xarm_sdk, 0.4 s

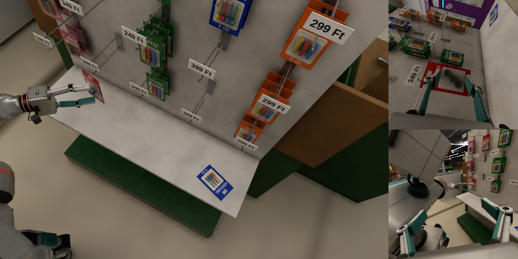R 453 -109 416, -27 95 -18, 95 29 11, 144. L 500 563 233, 100 -2 -1, -1 -2 -100, 69. Camera 600 -57 1057, 25 41 -88, 94 -30 12
right.set_servo_cartesian([453.0, -109.3, 415.9, 149.1, -77.6, 137.1])
right.set_gripper_position(849)
left.set_servo_cartesian([499.9, 563.3, 232.7, -90.6, -1.0, -91.0])
left.set_gripper_position(409)

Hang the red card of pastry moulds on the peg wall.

right.set_servo_cartesian([453.0, -109.5, 415.8, 149.1, -77.6, 137.1])
right.set_gripper_position(850)
left.set_servo_cartesian([506.0, 572.7, 234.9, -90.6, -1.1, -91.1])
left.set_gripper_position(396)
